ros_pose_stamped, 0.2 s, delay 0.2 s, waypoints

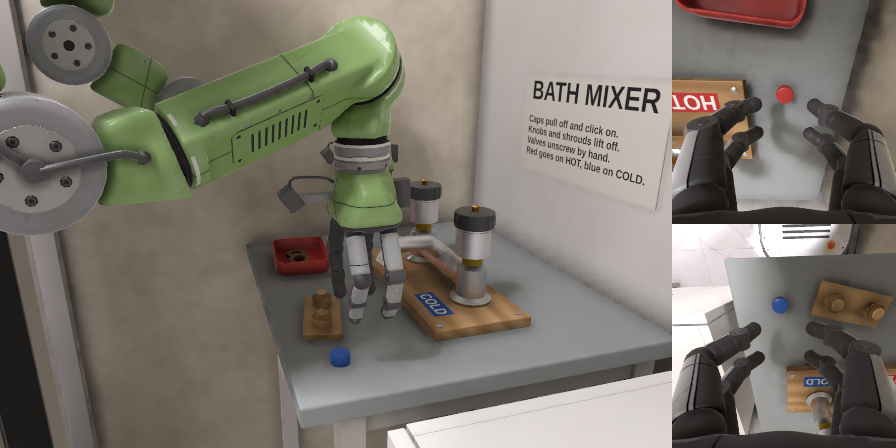R 343 -114 77, 0 0 -100, 0 100 0, 46, tips 19 -31 146, 18 31 146, -18 31 147, -18 -31 147. L 470 241 52, -1 0 -100, 0 100 0, 47, tips 19 32 146, 18 -31 147, -18 -32 147, -18 31 147. Base. Camera 178 -641 341, 24 92 -30, 97 -25 -2
right_pose: {position: {x: 0.3432, y: -0.1137, z: 0.0767}, orientation: {x: -0.001, y: 1.000, z: 0.001, w: 0.001}}
right_gripper: {position: 0.0464}
right_thumb: {thumb_x: 0.0189, thumb_y: -0.0312, thumb_z: 0.1462}
right_index: {index_x: 0.0184, index_y: 0.0311, index_z: 0.1465}
right_middle: {middle_x: -0.0184, middle_y: 0.0312, middle_z: 0.1469}
right_ring: {ring_x: -0.0184, ring_y: -0.0313, ring_z: 0.1468}
left_pose: {position: {x: 0.4699, y: 0.2408, z: 0.0524}, orientation: {x: 0.001, y: -1.000, z: 0.001, w: 0.003}}
left_gripper: {position: 0.0469}
left_thumb: {thumb_x: 0.0186, thumb_y: 0.0315, thumb_z: 0.1463}
left_index: {index_x: 0.0184, index_y: -0.0314, index_z: 0.1466}
left_middle: {middle_x: -0.0184, middle_y: -0.0317, middle_z: 0.1469}
left_ring: {ring_x: -0.0184, ring_y: 0.0312, ring_z: 0.1468}
base: {forward: 0.0000, left: 0.0000, turn_left: 0.000}

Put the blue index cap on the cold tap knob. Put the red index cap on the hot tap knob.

right_pose: {position: {x: 0.3322, y: -0.1185, z: 0.0474}, orientation: {x: 0.003, y: 1.000, z: 0.000, w: -0.001}}
right_index: {index_x: 0.0184, index_y: 0.0304, index_z: 0.1462}
right_middle: {middle_x: -0.0184, middle_y: 0.0305, middle_z: 0.1465}
right_ring: {ring_x: -0.0184, ring_y: -0.0314, ring_z: 0.1467}
left_pose: {position: {x: 0.4694, y: 0.2401, z: 0.0471}, orientation: {x: -0.002, y: -1.000, z: 0.000, w: 0.001}}
left_thumb: {thumb_x: 0.0185, thumb_y: 0.0306, thumb_z: 0.1460}
left_index: {index_x: 0.0184, index_y: -0.0311, index_z: 0.1467}
left_middle: {middle_x: -0.0184, middle_y: -0.0316, middle_z: 0.1470}
left_ring: {ring_x: -0.0184, ring_y: 0.0309, ring_z: 0.1469}
base: {forward: -0.0004, left: -0.0002, turn_left: 0.000}
